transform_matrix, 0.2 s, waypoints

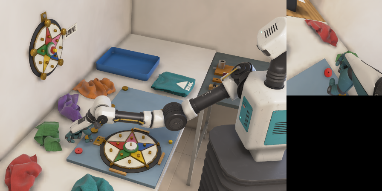R 696 -255 868, -1 0 -100, 100 -4 -1, 28, tips 16 17 107, 16 77 108, 6 43 74, -10 40 66, -21 39 59. Base. Camera 621 958 1938, -14 -82 -55, -99 13 5
matrix: 0.044 0.999 -0.010 0.696 0.999 -0.044 0.003 -0.255 0.002 -0.010 -1.000 0.868; gripper: 0.028; thumb: 0.016 0.017 0.107; index: 0.016 0.077 0.108; middle: 0.006 0.043 0.074; ring: -0.010 0.040 0.066; little: -0.021 0.039 0.059
base: 0.000 0.000 0.000

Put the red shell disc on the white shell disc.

matrix: 0.053 0.999 0.002 0.706 0.999 -0.053 0.003 -0.256 0.003 0.002 -1.000 0.841; gripper: 0.029; thumb: 0.016 0.016 0.107; index: 0.016 0.078 0.108; middle: 0.006 0.044 0.074; little: -0.021 0.039 0.060
